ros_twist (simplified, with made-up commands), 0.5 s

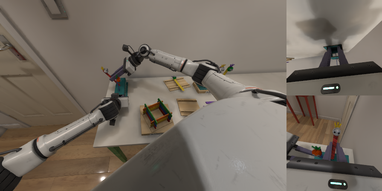R 639 -166 115, 41 69 -60, 86 -51 0, 17. L 555 -162 19, 69 -41 -59, 51 86 0, 26. Base. Head -35 48. Camera 133 -45 487, 55 -39 -74, -58 -82 0

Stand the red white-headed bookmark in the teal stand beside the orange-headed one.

right_twist: {linear: {x: -0.026, y: -0.043, z: 0.010}, angular: {x: 0.61, y: -0.37, z: -0.01}}
right_gripper: {position: 0.000}
left_twist: {linear: {x: 0.000, y: 0.000, z: 0.000}, angular: {x: 0.00, y: 0.00, z: 0.00}}
left_gripper: {position: 0.026}
cmd_vel: {linear: {x: 0.000, y: 0.000}, angular: {z: 0.000}}
head: {pan: 0.00, tilt: 0.00}
